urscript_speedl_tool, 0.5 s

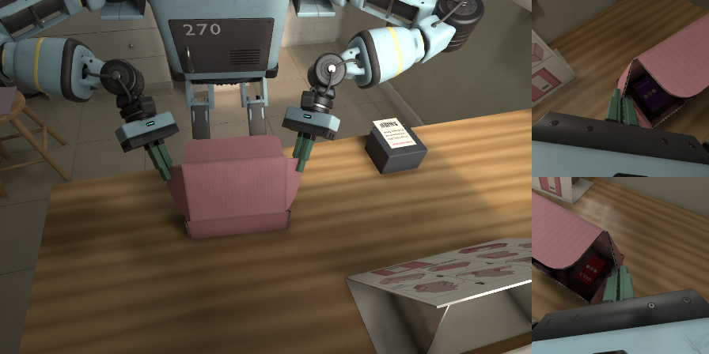R -189 527 443, 41 69 -60, -65 -24 -72, 2. L 89 528 474, -25 70 -67, -80 24 55, 2. Base. Camera 683, 3 77 64, 100 -3 0

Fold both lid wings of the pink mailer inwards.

speedl(in_tool([0.044, -0.012, 0.009, -0.20, -0.40, 0.80]), a=5) # right
rq_move(255) # right
speedl(in_tool([0.045, 0.014, 0.008, 0.23, -0.38, -0.86]), a=5) # left
rq_move(255) # left
set_base([0.000, 0.000, 0.000])
